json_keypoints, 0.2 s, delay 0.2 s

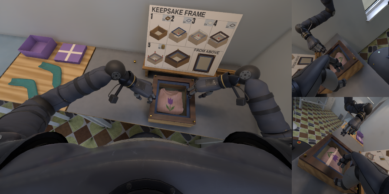R 361 -257 919, 1 5 -100, 13 99 5, 37, tips 15 21 124, 24 73 125, 7 72 125, -10 40 66, -21 39 60. L 338 7 928, 3 -2 -100, 23 97 -2, 28, tips 14 -25 124, 24 -68 126, 6 -68 125, -10 -40 66, -21 -39 60. Base. Head 0 66. Camera 110 0 1467, 41 0 -91, 0 -100 0
{"right": {"points": [359.3, -263.4, 1038.9, 357.0, -285.2, 917.5, 364.6, -229.0, 920.6], "thumb": [14.8, 20.8, 124.2], "index": [24.0, 72.9, 124.9], "middle": [6.6, 72.2, 124.9], "ring": [-9.8, 40.5, 65.8], "little": [-21.4, 39.1, 59.6]}, "left": {"points": [334.2, 9.6, 1048.0, 343.0, 29.9, 927.7, 332.2, -16.5, 928.5], "thumb": [14.5, -25.5, 124.2], "index": [23.8, -68.4, 125.8], "middle": [6.0, -68.0, 124.8], "ring": [-10.1, -40.3, 66.0], "little": [-21.1, -38.9, 59.7]}, "base": [0.0, 0.0, 0.000], "head": [-0.001, 1.151]}

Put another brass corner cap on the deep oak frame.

{"right": {"points": [359.3, -263.4, 1038.9, 356.9, -285.1, 917.5, 364.5, -229.0, 920.6], "thumb": [15.0, 21.5, 124.2], "index": [24.0, 73.5, 124.9], "middle": [6.6, 72.6, 124.9], "ring": [-9.9, 40.2, 65.5], "little": [-21.2, 39.1, 59.5]}, "left": {"points": [386.0, 25.5, 1035.5, 400.9, 41.3, 915.1, 385.9, -3.9, 916.8], "thumb": [14.0, -24.9, 124.2], "middle": [6.0, -68.1, 124.8], "ring": [-10.1, -40.4, 65.9], "little": [-20.9, -38.8, 59.8]}, "head": [0.001, 1.150]}
